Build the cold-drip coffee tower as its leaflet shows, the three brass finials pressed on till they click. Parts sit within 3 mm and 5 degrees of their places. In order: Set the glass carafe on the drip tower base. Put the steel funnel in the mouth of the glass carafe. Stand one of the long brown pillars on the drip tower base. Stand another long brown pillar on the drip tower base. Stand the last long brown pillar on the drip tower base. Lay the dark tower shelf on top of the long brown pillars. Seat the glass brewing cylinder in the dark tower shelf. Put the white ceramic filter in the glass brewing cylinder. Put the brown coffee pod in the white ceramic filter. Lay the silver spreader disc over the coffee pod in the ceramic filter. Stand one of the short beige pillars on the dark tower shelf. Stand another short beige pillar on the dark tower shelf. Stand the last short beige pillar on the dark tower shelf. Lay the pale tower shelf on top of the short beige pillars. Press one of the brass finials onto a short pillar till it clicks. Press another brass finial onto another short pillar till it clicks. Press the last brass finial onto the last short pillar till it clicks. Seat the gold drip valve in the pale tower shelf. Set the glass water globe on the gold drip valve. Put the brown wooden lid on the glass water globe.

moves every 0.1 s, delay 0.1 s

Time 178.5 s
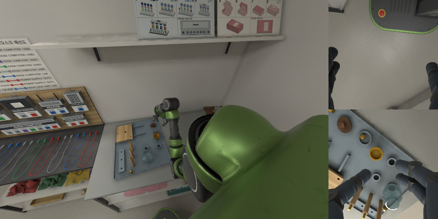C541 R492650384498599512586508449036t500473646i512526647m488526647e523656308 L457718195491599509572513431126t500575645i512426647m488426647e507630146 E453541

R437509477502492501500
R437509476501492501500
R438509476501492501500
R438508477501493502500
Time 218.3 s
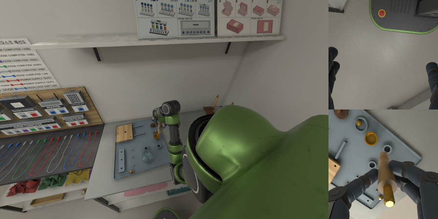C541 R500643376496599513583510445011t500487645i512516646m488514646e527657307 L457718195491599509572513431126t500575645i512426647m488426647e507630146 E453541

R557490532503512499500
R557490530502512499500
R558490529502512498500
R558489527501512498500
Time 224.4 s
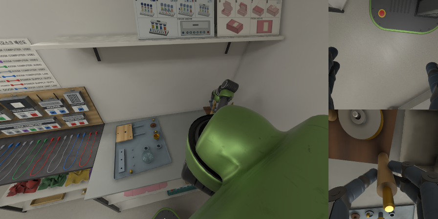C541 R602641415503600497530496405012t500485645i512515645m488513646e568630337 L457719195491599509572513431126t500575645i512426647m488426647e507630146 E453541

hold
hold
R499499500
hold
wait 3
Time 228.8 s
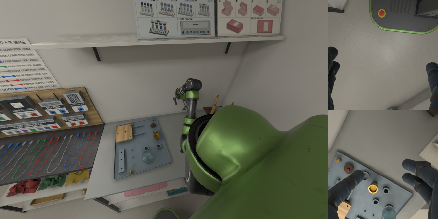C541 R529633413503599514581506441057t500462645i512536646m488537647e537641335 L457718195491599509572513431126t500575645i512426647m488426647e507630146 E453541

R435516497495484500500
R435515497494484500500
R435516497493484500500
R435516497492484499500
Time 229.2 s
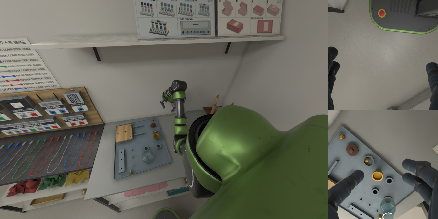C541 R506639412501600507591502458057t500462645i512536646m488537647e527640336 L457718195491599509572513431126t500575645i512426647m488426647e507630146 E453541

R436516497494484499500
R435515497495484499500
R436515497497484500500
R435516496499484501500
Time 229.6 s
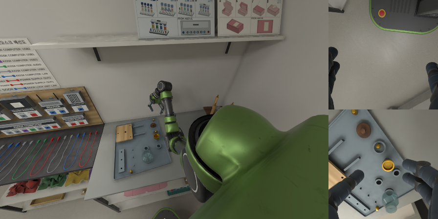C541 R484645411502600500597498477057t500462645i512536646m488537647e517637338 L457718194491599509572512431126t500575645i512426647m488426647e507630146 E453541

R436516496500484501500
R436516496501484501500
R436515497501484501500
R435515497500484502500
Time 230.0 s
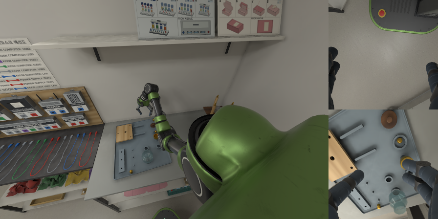C541 R461652411502600500600498496057t500462645i512536646m488537647e507633338 L457718195491599509572512431126t500575645i512426647m488426647e507630146 E453541

R435515496500484501500
R436515496500484501500
R439515496501485501500
R443514497501486502500
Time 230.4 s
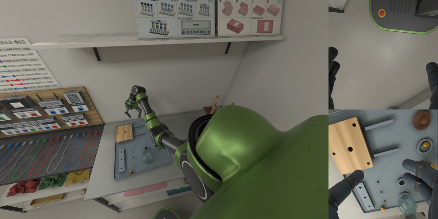C541 R438657410501600500599499516057t500462645i512536646m488537647e496625341 L457718194491599509572512431126t500575645i512426647m488426647e507630146 E453541

R454511497500489501500
R467507498500492501500
R482503498500495501500
R493501499
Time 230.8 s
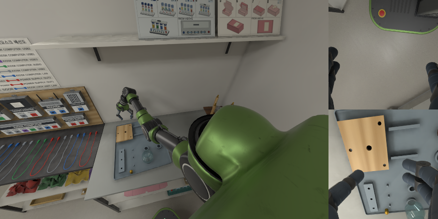C541 R421661409501600499596499528057t500462645i512536646m488537647e485616343 L455718195491599508572512432126t500575645i512426647m488426647e506629146 E453541

hold
hold
hold
hold
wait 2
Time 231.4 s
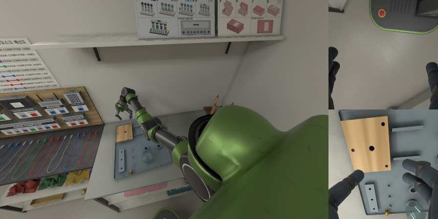C541 R424661410500600500596500527057t500462645i512536646m488537647e488616343 L457718194491599509572512431126t500575645i512426647m488426647e507630146 E453541

hold
R501500499 L500501499
R501505499e500507500 L500506499e500507501
R501512499e500514500 L500514499e500514500
R501521499e500522500 L500522499e498522499
R500527499e500525500 L500528500e498526500
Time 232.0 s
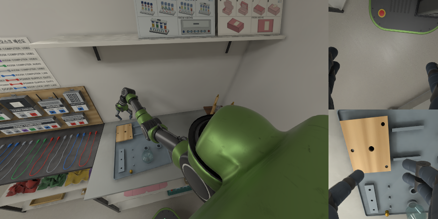C541 R422662410500600500596500528057t500462645i512536646m488537647e486618343 L456719194491599508572513432126t500575645i512426647m488426647e507631146 E453541

R500531499e500527499 L501531500e498528501
R501528499e500527500 L501529499e499528501
R501527499e500527500 L501528499e500527501
R501524499e500526500 L500526499e500527501
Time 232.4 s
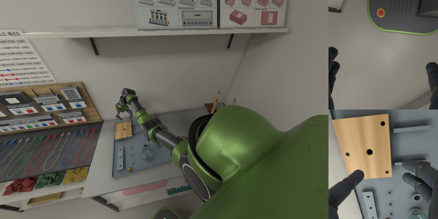C541 R422665411500600500596500528057t500462645i512536646m488537647e486620344 L457722196491599509572512432126t500575645i512426647m488426647e507633148 E453541

R500525499e500526500 L500526499e500527501
R500526499e500526500 L500527499e500527500
R500526499e500526500 L500527499e499527500
R500525499e500526500 L501526499e499526500
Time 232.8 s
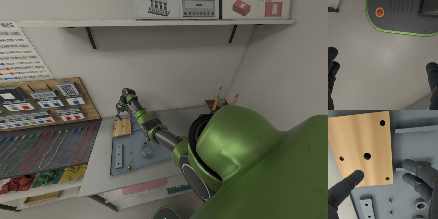C541 R421667410500600500596500529057t500462645i512536646m488537647e485622344 L457725195491599508572513432126t500575645i512426647m488426647e507636147 E453541

R501521499e500525500 L500522500e500525499
R501516499e499523501 L500517500e501522499
hold
hold
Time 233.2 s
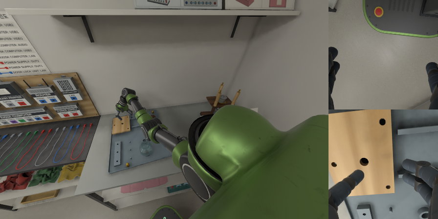C541 R420664409500600499596500529057t500462645i512536646m488537647e484620344 L455722195491599508572513432126t500575645i512426647m488426647e506633146 E453541

L501500499
hold
hold
hold
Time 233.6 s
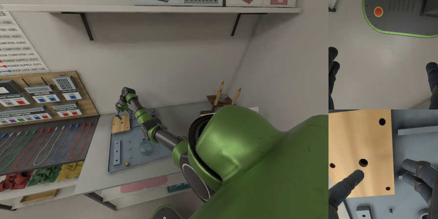C540 R416663414500600500596500528057t500462645i512536646m488537647e481618348 L452720199491599508572513432126t500575645i512426647m488426647e502631151 E453541

R500505500501500500500
R500509500
R500509499
hold
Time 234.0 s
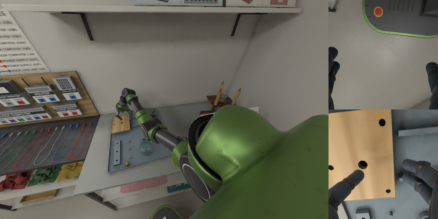C540 R416665415500600500596500528057t500462645i512536646m488537647e481619348 L452720199491599508572512432126t500575645i512426647m488426647e502631151 E453541

hold
hold
R500507500
R500514500
R500521499
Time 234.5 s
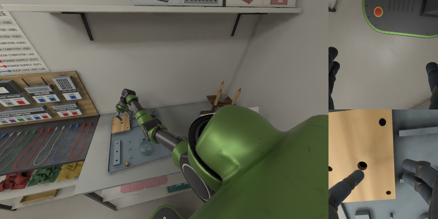C540 R416667415500600500596500528057t500462645i512536646m488537647e481619348 L452720199491599508572513432126t500575645i512426647m488426647e502631151 E453541

R501521499
R501519499
R501515499
R500509499
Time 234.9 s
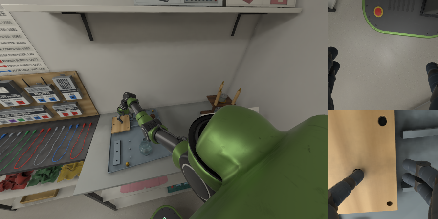C540 R416674415500600500596500528058t500462645i512536646m488537647e481619348 L452720199491599508572513432126t500575645i512426647m488426647e502631151 E453541

hold
hold
hold
Ri500496500m500496500
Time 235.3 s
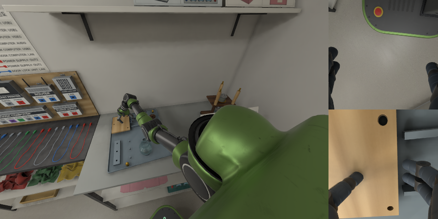C540 R416675415499600500596501529056t500463645i512536646m488537647e481619348 L451720200491599508572513432126t500575645i512426647m488426647e501631151 E453541

Rt500499500i500488500m500488500
Rm500488500
Rt500506499i500498499m500497499
Rt500516497i500495498m500495498
R501502499t500527493i500488496m500488496
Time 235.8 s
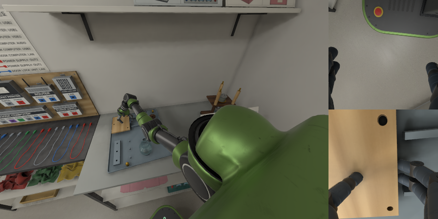C540 R416675415499600500596501529048t500463645i512529646m488529647e481619348 L451720200491599508572513432126t500575645i512426647m488426647e502631151 E453541

Rt500526492i500484495m500484495
Rt500527492i500479494m500479494
hold
hold
R501488499
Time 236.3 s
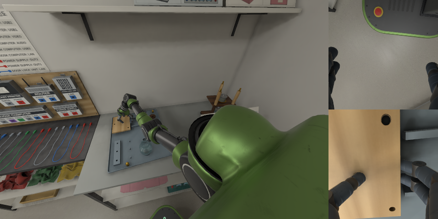C540 R420673413500600500596500529045t500468644i512530646m488530646e485616346 L457718198491599508573513433126t500575645i512426647m488426647e507629150 E453541

R501472499
R500450500
R500434499
R500424499 L500500499
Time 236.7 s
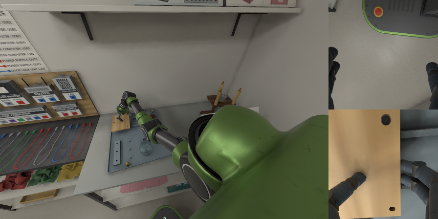C540 R420663413500600500596500529045t500468644i512530646m488530646e485615347 L457718197491599508573512433126t500575645i512426647m488426647e507629149 E453541

R500421498
R500421499500501500500
R501421499500502500500
R502421500500507500500
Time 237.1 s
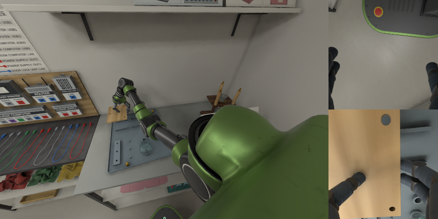C540 R416638415500600501596500528045t500468644i512530646m488530646e478609352 L451720199491599508572512432126t500575645i512426647m488426647e502631151 E453541

R505421500500512500500
R512423501500515501500
R520425503500516501500
R533431506501517502500
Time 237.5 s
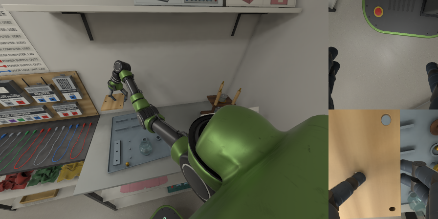C540 R422609413500600501599500515045t500468644i512530646m488530646e481596354 L457718197491599508573512433126t500575645i512426647m488426647e508629150 E453541

R544437509504517504500
R556448510510517507500
R564458511514516510500
R570469512516516510500
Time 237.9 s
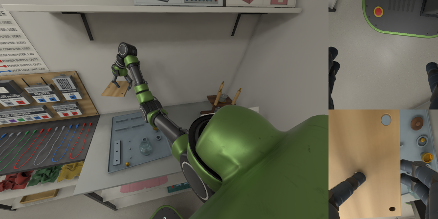C540 R438588417495599509600506495045t500468644i512530646m488530646e489596359 L457718198491599508573512433126t500575645i512426647m488426647e508629150 E453541

R573475513514516509500
R574479514512516507500
R573481514510516505500
R573482513508516504500
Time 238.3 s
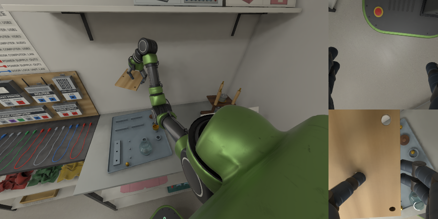C540 R459581424488595527595519477045t500468644i512530646m488530646e499606364 L451720199491599508572512432126t500575645i512426647m488426647e502631151 E453541

R573481512507516503500
R574481510506516503500
R574480509506517503500
R575480507505517502500
